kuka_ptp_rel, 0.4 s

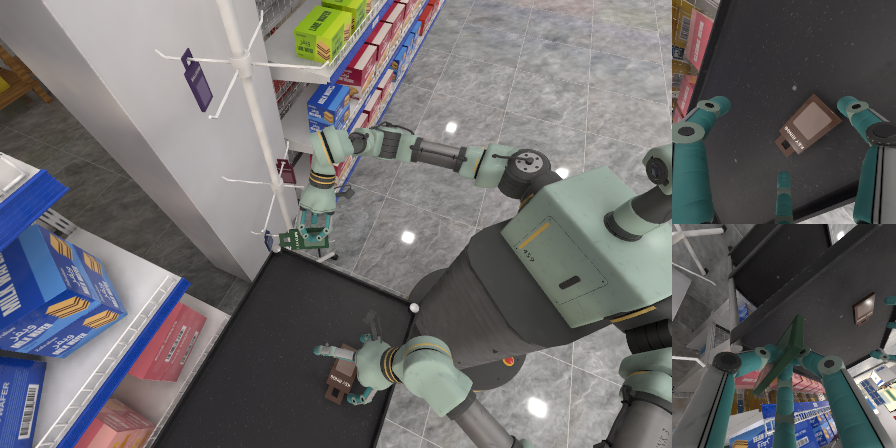R joints 76 49 -43 90 125 -117 8, 587 -290 987, 35 37 -86, 29 83 47, 5, tips 0 -16 147, 6 5 145, -6 5 146. L joints 100 25 -95 97 -125 74 -99, 612 15 937, 48 -30 -83, -83 -45 -32, 130, tips 0 73 146, 63 -37 147, -63 -36 146. Torso joints 254. Camera 652 76 1678, -17 -47 -87, -94 35 -1

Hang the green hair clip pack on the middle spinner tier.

R: PTP_REL {A1 -5.95, A2 -0.95, A3 3.51, A4 -1.29, A5 -12.89, A6 2.00, A7 -12.72}
R: GRIP(0.0)
L: PTP_REL {A1 -0.22, A2 0.10, A3 -0.12, A4 0.18, A5 -0.27, A6 -0.17, A7 0.23}
L: GRIP(130.5)
